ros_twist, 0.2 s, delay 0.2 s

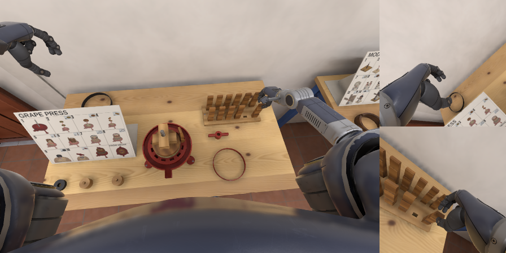R 509 -405 147, 0 0 -100, 100 0 0, 19, tips 15 30 124, 24 64 125, 6 64 125, -10 40 66, -21 39 60. L 470 338 516, 17 -4 -98, -96 21 -17, 52, tips 15 -13 124, 24 -80 126, 6 -80 125, -10 -40 66, -21 -39 60. Base. Head -5 65. Camera 94 -6 844, 42 -4 -91, -9 -100 0

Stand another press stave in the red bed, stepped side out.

right_twist: {linear: {x: 0.000, y: 0.000, z: 0.000}, angular: {x: 0.00, y: 0.00, z: 0.00}}
right_gripper: {position: 0.017}
right_thumb: {thumb_x: 0.000, thumb_y: -0.025, thumb_z: 0.009}
right_index: {index_x: 0.000, index_y: 0.014, index_z: 0.004}
right_middle: {middle_x: 0.000, middle_y: 0.008, middle_z: 0.009}
right_ring: {ring_x: 0.000, ring_y: 0.001, ring_z: 0.009}
right_little: {little_x: 0.000, little_y: -0.005, little_z: 0.005}
left_twist: {linear: {x: 0.000, y: 0.000, z: 0.000}, angular: {x: 0.00, y: 0.00, z: 0.00}}
left_gripper: {position: 0.052}
left_thumb: {thumb_x: 0.000, thumb_y: 0.000, thumb_z: 0.000}
left_index: {index_x: 0.000, index_y: 0.000, index_z: 0.000}
left_middle: {middle_x: 0.000, middle_y: 0.000, middle_z: 0.000}
left_ring: {ring_x: 0.000, ring_y: 0.000, ring_z: 0.000}
left_little: {little_x: 0.000, little_y: 0.000, little_z: 0.000}
cmd_vel: {linear: {x: 0.000, y: 0.000}, angular: {z: 0.00}}
head: {pan: 0.00, tilt: 0.00}
